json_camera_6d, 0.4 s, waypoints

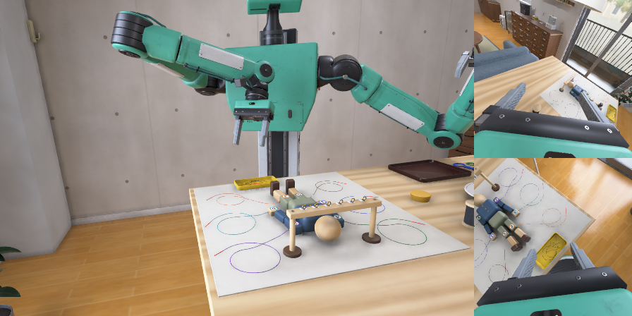R 35 -48 865, -17 97 -18, -90 -8 43, 70. L 527 -172 608, -63 58 -51, -74 -26 62, 110. Base. Camera 320, -4 -96 -27
{"right": {"position": [0.035, -0.048, 0.865], "rotation": [-0.399, -0.231, -0.888, -0.902, -0.078, 0.425], "gripper": 0.070}, "left": {"position": [0.527, -0.172, 0.608], "rotation": [-0.228, -0.769, -0.598, -0.742, -0.261, 0.618], "gripper": 0.110}, "base": [0.000, 0.000, 0.000]}

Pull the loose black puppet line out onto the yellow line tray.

{"right": {"position": [0.036, -0.051, 0.864], "rotation": [-0.399, -0.230, -0.888, -0.901, -0.081, 0.426], "gripper": 0.070}, "left": {"position": [0.527, -0.172, 0.608], "rotation": [-0.228, -0.768, -0.598, -0.742, -0.261, 0.618], "gripper": 0.110}, "base": [0.000, 0.000, 0.000]}
